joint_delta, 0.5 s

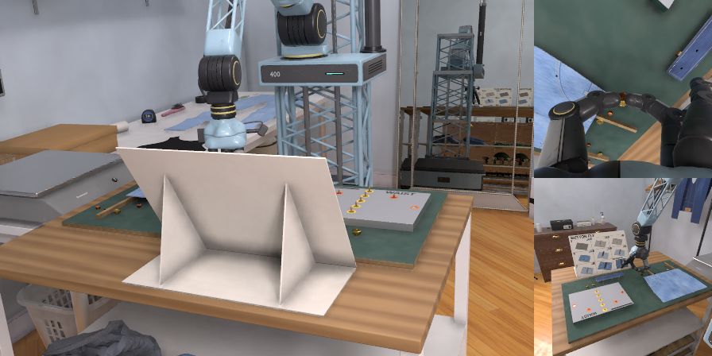R joints -2 48 5 99 -6 32 -17, 751 72 79, 2 1 -100, 89 47 2, 5, tips 0 -16 158, 30 113 166, 0 12 160, -30 117 164. Torso joints 580. Base. Camera 1952 777 520, -86 -43 -29, -43 90 -7

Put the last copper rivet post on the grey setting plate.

R370492491519516476612497t500501499i500502498m500497499r500500500 B500500500
